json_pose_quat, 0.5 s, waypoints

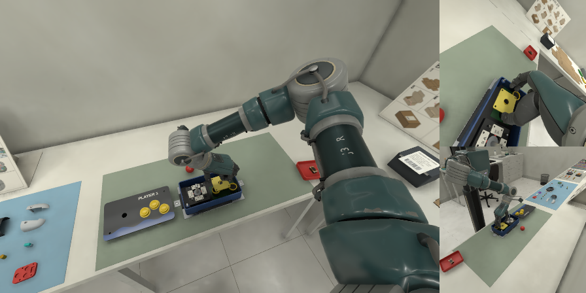R 482 -160 70, 0 -1 -100, 0 -100 1, 60, tips 15 9 124, 24 84 126, 6 84 125, -10 40 66, -22 39 60. Base. Head -20 46. Camera 129 -31 608, 65 -24 -72, -34 -94 0
{"arm": {"position": [0.482, -0.160, 0.070], "rotation": [0.003, 1.000, -0.001, 0.000], "gripper": 0.060, "thumb": [0.015, 0.009, 0.124], "index": [0.024, 0.084, 0.126], "middle": [0.006, 0.084, 0.125], "ring": [-0.010, 0.040, 0.066], "little": [-0.022, 0.039, 0.060]}, "base": [0.000, 0.000, 0.000], "head": [-0.351, 0.799]}

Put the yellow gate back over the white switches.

{"arm": {"position": [0.482, -0.161, 0.044], "rotation": [-0.002, 1.000, 0.003, -0.001], "gripper": 0.056, "thumb": [0.015, 0.012, 0.124], "index": [0.024, 0.082, 0.126], "middle": [0.006, 0.081, 0.125], "ring": [-0.010, 0.040, 0.067], "little": [-0.021, 0.039, 0.060]}}
